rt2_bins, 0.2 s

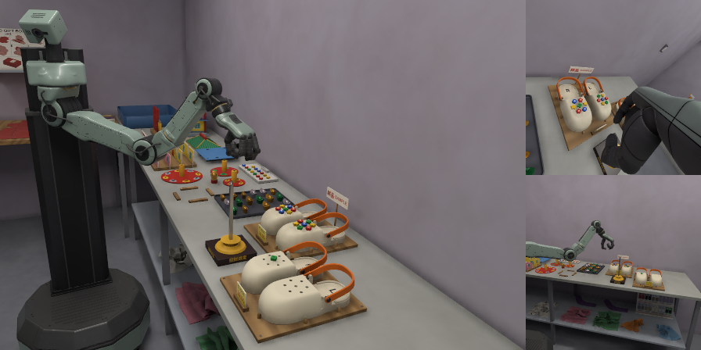R 652 500 265, 1 0 -100, 88 47 1, 13, tips 22 34 128, 24 79 130, 8 52 89, -13 48 79. Base. Camera 1825 -76 667, -82 46 -33, 48 88 4

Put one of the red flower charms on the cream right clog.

0 128 128 128 128 128 128 226 128 128 128 128 128 128 128 128 128 128 128 128 126 128 129
